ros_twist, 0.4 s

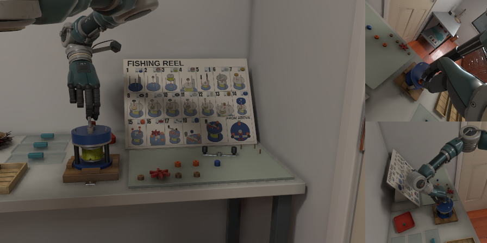R 544 -213 144, 1 0 -100, -97 -24 -1, 3, tips 13 39 124, 21 57 126, 4 55 125, -10 40 66, -21 40 59. Base. Camera -369 -321 361, 96 -14 -26, -14 -99 1

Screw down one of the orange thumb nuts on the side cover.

twist: {linear: {x: 0.003, y: -0.002, z: 0.001}, angular: {x: -0.01, y: 0.02, z: 2.24}}
gripper: {position: 0.002}
thumb: {thumb_x: 0.000, thumb_y: 0.000, thumb_z: 0.000}
index: {index_x: 0.000, index_y: 0.000, index_z: 0.000}
middle: {middle_x: 0.000, middle_y: 0.000, middle_z: 0.000}
ring: {ring_x: 0.000, ring_y: 0.000, ring_z: 0.000}
little: {little_x: 0.000, little_y: 0.000, little_z: 0.000}
cmd_vel: {linear: {x: 0.000, y: 0.000}, angular: {z: 0.000}}
